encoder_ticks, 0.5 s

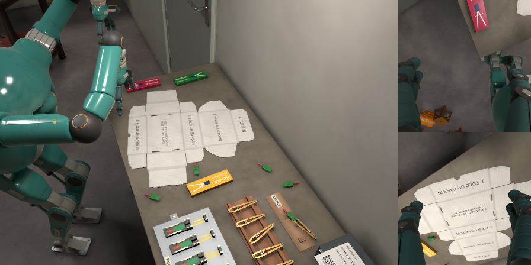R joints 116 27 -53 93 92 -112 1, 435 58 175, 0 0 -100, 0 100 0, 126, tips 0 -75 146, 12 74 147, -12 74 147. L joints -10 99 76 126 -58 115 -41, 285 377 236, 0 1 -100, 1 -100 -1, 126, tips 0 75 145, 12 -74 147, -12 -74 147. Torso joints 381. Base. Camera 805 -866 986, -7 69 -72, 100 9 -1
3371,2358,1447,3101,3099,777,2060,126,0,-75,146,12,74,147,-12,74,147,1935,3172,2910,3479,1389,3359,1585,126,0,75,145,12,-74,147,-12,-74,147,381,0,0,2048

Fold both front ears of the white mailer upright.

3411,2432,1362,3124,3164,866,2211,109,0,-63,146,12,62,147,-12,62,147,1923,3194,2889,3486,1381,3310,1615,109,0,63,146,12,-61,147,-12,-61,147,380,0,0,2048
